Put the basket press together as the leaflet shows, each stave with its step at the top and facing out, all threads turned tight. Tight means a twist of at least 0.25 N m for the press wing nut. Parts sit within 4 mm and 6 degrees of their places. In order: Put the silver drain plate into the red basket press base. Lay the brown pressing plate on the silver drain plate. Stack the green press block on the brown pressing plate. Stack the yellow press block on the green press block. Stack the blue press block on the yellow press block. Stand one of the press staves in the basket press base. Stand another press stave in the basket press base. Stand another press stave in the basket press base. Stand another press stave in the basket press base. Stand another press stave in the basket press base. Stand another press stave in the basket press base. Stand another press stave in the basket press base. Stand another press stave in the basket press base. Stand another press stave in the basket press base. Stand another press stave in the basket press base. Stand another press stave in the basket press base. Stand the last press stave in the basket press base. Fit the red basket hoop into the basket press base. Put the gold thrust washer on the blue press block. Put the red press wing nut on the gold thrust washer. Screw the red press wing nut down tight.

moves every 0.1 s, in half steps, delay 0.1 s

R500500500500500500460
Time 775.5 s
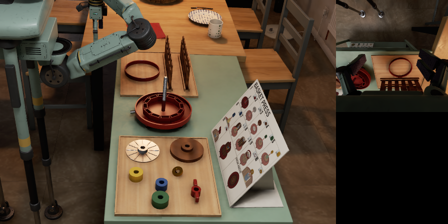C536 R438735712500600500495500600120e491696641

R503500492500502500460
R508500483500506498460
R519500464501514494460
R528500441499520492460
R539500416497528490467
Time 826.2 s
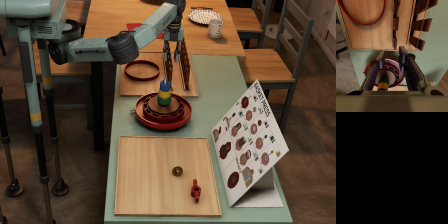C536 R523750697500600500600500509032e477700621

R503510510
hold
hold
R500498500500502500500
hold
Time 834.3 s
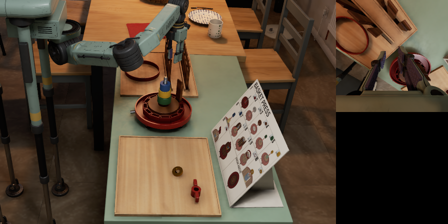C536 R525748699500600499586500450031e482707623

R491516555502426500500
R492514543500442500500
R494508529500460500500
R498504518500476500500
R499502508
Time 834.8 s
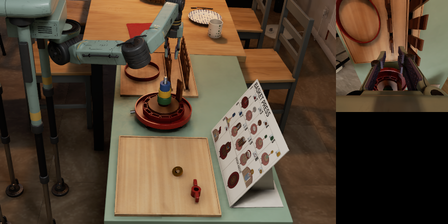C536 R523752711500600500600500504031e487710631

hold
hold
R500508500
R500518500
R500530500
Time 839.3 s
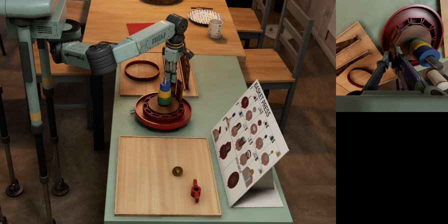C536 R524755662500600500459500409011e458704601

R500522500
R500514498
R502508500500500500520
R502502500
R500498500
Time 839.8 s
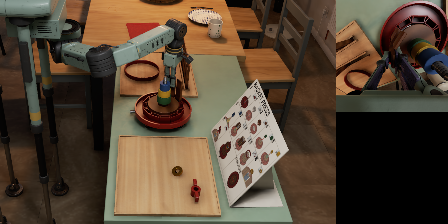C536 R524760662500600500459500409014e458705600

hold
hold
hold
hold
hold
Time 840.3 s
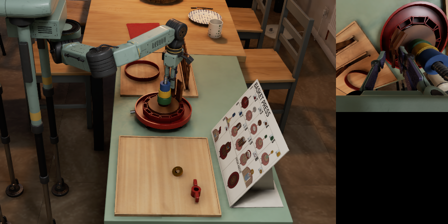C536 R524759662500600500459500409031e458705600

hold
R500488500
R500472500
R500446500
R500422500
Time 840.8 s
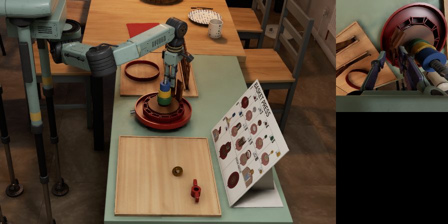C536 R524755662500600500459500409031e457702601

R500406502500498500500
R499408506500494500500
R499432520500484500500
R499462534500470502500
R499492550500452502500
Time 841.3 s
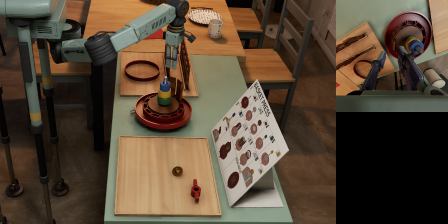C536 R524734665501600500467500406031e459694607

R499514566500436500500
R497528584500422500500
R497534596500410500500
R496536604500402500500e570542550
R496536606500400500500
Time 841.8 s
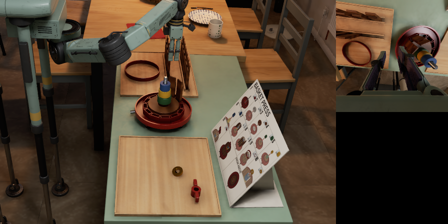C536 R523739686500600500535500406031e474701617

R496538608502398500500
R498536607502400498500
R498532594500410498500e542508564
R497528584500420500500e531496559
R497522570502434500500e526504550
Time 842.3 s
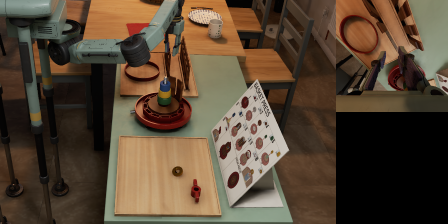C536 R522748714500600499596500470031e488707635

R499518552502450500500
R499514534502466498500
R499508522500480498500
R501502510500490500500
hold
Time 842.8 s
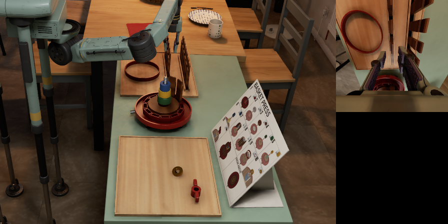C536 R522752725500600500600500506031e492709642

hold
hold
hold
R498508500
R498520500
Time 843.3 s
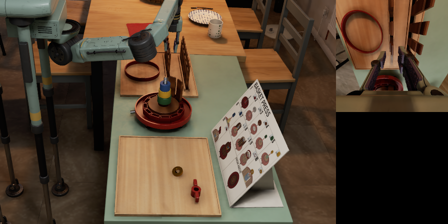C536 R522752725500600500600500506031e492709641

R498532500
R498540500
R498546500
R500544500
R500534500
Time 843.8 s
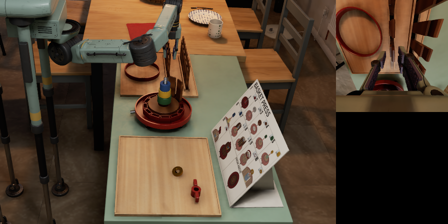C536 R522763725500600500600500506031e493714640

R500522500500500498469
R500512500
R500506500
hold
hold
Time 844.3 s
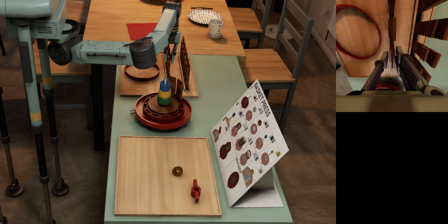C536 R522767725501600500600500506012e493716640

hold
hold
hold
R500490500
R500474500
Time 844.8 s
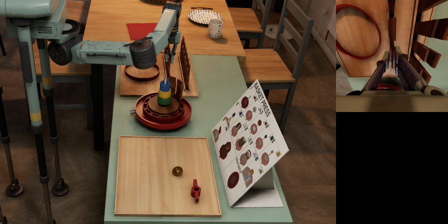C536 R522766725501600500600499506011e493715640

R500454498
R499440496500504502500
R498442484500514502500
R496454469500526500500
R493468449500542500500
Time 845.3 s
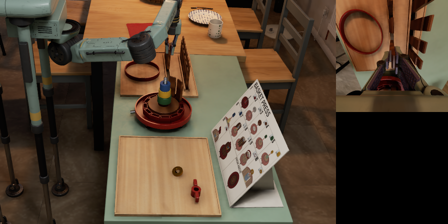C536 R521752721500600500600500496011e490708638

R491478432500556500500
R489478414500570500500
R487476399500582502500
R484480391500588502500
R485488389500592502500
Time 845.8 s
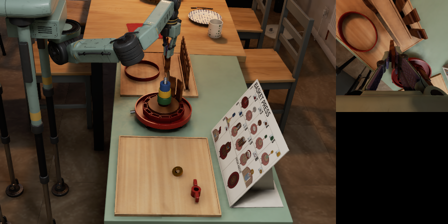C536 R518746697500600501575500434011e476702618

R488496395500588502500
R488500406498580502500
R490500422498562502500
R493500432498548500500e450498463
R494502441500530500500
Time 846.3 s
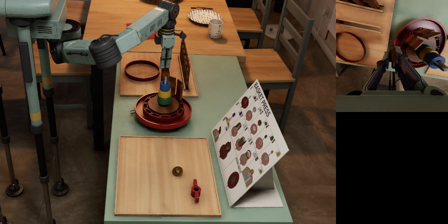C536 R515746673500600500517500401011e458698604

R493506445500514500500
R496504457500506500500
R496502469500504500500
R498502484
hold
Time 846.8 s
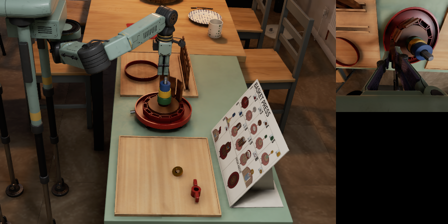C536 R513747663500600501509501400011e451700598

hold
hold
R500510500
R502522500
R502530500
R500532500
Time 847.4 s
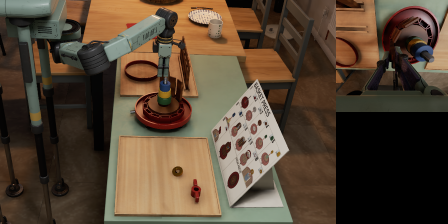C536 R514750663500600500509500400011e451702598

R500530500
R500528500
R500526500
R500522500
R500514500
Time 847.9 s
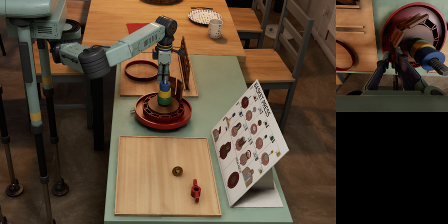C536 R514758663500600500509500400011e452705597

R500508500500500500520
R500502500
R500498500
hold
hold
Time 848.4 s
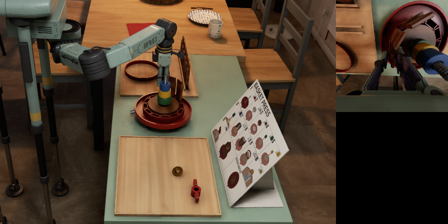C536 R514759663500600500509500400027e452705597

hold
hold
hold
R500486500
R500470500
R500444500
